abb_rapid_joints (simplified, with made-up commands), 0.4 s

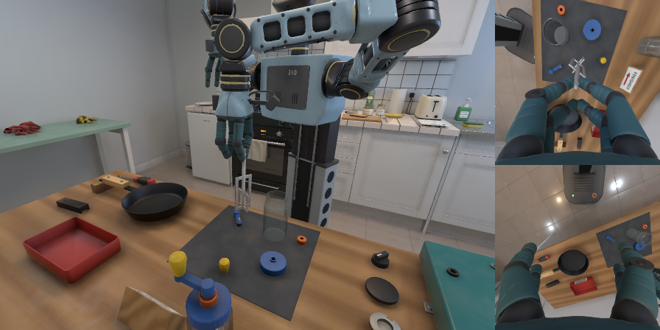R joints 157 26 -121 111 -34 81 153, 342 -72 377, 0 0 -100, 0 100 0, 112, tips 19 -66 131, 19 66 131, -19 66 131, -19 -66 131. L joints 123 41 -121 96 -67 80 78, 496 194 245, 1 0 -100, 85 52 1, 2, tips 19 7 131, 19 -11 131, -19 -5 130, -19 5 130. Torso joints 769. Base. Camera 787 578 410, -60 -71 -37, -76 64 1
T_ROB_R: MoveAbsJ [156.9,26.1,-121.1,111.2,-33.5,80.5,152.6], v10, fine, tool0;
T_ROB_R: g_MoveTo 111.7;
T_ROB_R: Set_thumb [18.6,-65.8,131.2];
T_ROB_R: Set_index [18.6,65.7,131.2];
T_ROB_R: Set_middle [-18.6,65.7,131.2];
T_ROB_R: Set_ring [-18.6,-65.7,131.2];
T_ROB_L: MoveAbsJ [123.2,40.8,-120.7,96.3,-66.5,79.9,78.5], v10, fine, tool0;
T_ROB_L: g_MoveTo 1.8;
T_ROB_L: Set_thumb [18.6,7.4,130.9];
T_ROB_L: Set_index [18.6,-10.6,131.2];
T_ROB_L: Set_middle [-18.6,-5.2,130.0];
T_ROB_L: Set_ring [-18.6,5.4,129.7];
Set_torso [768.6];
Set_base [0.0,0.0,0.0];

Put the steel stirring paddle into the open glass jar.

T_ROB_R: MoveAbsJ [156.8,26.0,-121.2,111.0,-33.6,80.5,152.5], v10, fine, tool0;
T_ROB_L: MoveAbsJ [134.4,54.9,-121.4,113.7,-65.6,86.6,95.0], v300, fine, tool0;
T_ROB_L: g_MoveTo 0.0;
T_ROB_L: Set_thumb [18.6,-6.4,124.0];
T_ROB_L: Set_index [18.6,11.9,120.0];
T_ROB_L: Set_middle [-18.6,12.7,119.9];
T_ROB_L: Set_ring [-18.6,-11.6,119.8];
